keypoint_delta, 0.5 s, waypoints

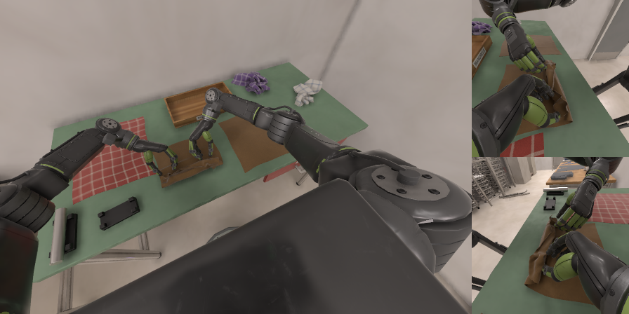R -121 535 342, 25 77 -59, -94 4 -35, 25, tips 15 30 125, 21 69 125, 4 70 125, -13 64 122, -28 66 109. L -263 535 275, 30 76 -57, -86 -4 -50, 36, tips 15 -21 125, 21 -73 125, 4 -72 126, -12 -73 122, -28 -75 109. Base. Head -25 58. Camera 1428, 0 85 53, 100 0 0

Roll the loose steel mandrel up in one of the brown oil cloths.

R515462495490529538467529536t500491500i500503500m500502501r500508500l500509500 L500464483480528536484529546t500501500i500501500m500499500r500500500l500500500 B500500500 E501500
